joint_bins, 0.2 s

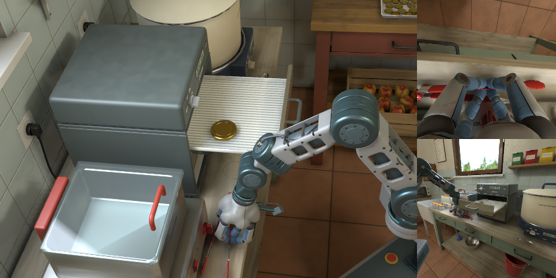R joints -16 62 28 109 -7 28 -48, 558 -247 23, 26 -12 -96, 96 13 24, 4, tips 0 -12 155, 12 0 156, 0 11 157, -11 0 156. Torso joints 591. Camera 1002 530 1326, -33 -61 -72, -82 56 -10

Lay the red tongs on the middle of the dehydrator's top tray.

128 128 127 129 128 128 128 0 128 128 128 129 128 129 128 128 128 128 128 129 128
